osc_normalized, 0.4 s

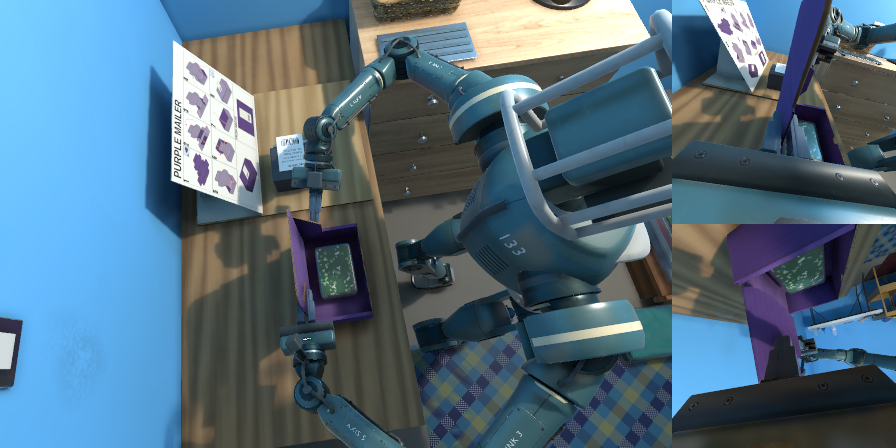R 450 -136 960, 23 83 -50, -96 26 0, 0. L 496 44 955, -2 -96 -27, -100 2 -1, 9. Base. Camera 407 212 1822, -1 -35 -94, -99 15 -5

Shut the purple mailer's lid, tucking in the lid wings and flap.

[-0.087, 0.009, -0.057, -0.001, 0.000, 0.013, 1.00, -0.105, 0.000, -0.018, 0.000, -0.277, -0.001, 0.98, 0.000, 0.000, 0.000]
